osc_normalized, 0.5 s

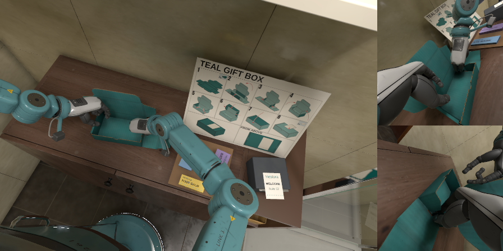R 516 -2 17, 35 5 -94, -13 99 0, 0, tips 16 41 124, 17 51 126, 6 46 63. L 471 125 103, 4 -16 -99, -86 50 -12, 12, tips 15 -28 124, 15 -66 125, 7 -44 74. Base. Camera 211 -199 797, 43 5 -90, 28 -96 8

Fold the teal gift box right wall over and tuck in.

[0.000, 0.000, 0.000, 0.000, 0.000, 0.000, 1.00, 0.000, 0.000, 0.000, 0.000, 0.000, 0.000, 0.000, 0.000, 0.000, 0.002, -0.081, -0.016, 0.041, 0.118, 0.559, 0.74, 0.000, 0.000, 0.000, 0.000, 0.000, 0.000, 0.000, 0.000, 0.000, 0.000, 0.000, 0.000]
